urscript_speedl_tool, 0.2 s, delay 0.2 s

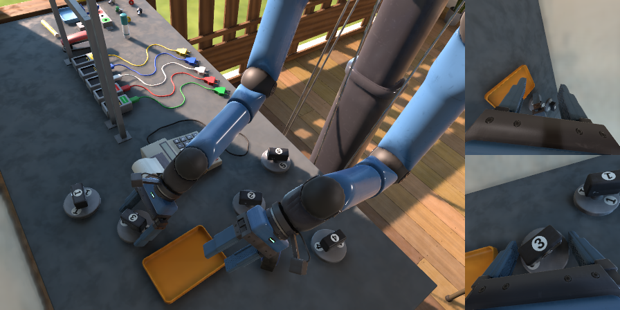R -176 787 395, -62 70 -37, -51 0 86, 94. L 34 630 257, -77 58 -28, -62 -78 7, 60. Base. Camera 1678, 7 78 63, 100 -9 0

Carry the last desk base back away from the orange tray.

speedl(in_tool([0.001, -0.001, 0.002, 0.00, 0.00, 0.00]), a=5) # right
rq_move(40) # right
speedl(in_tool([0.000, 0.000, 0.000, 0.00, 0.00, 0.00]), a=5) # left
rq_move(91) # left
set_base([0.000, 0.000, 0.00])
